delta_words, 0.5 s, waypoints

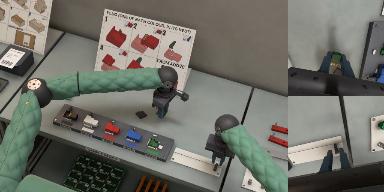R 351 1480 1063, 0 100 0, 93 0 -36, 20. L 146 1485 1306, 0 100 0, -57 0 -82, 26. Base. Camera 1532, 3 73 69, 100 -5 0

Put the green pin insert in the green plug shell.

R up 1 near 1 cw 1 L left 8 up 38 near 119 ccw 10 close 13 B500500500
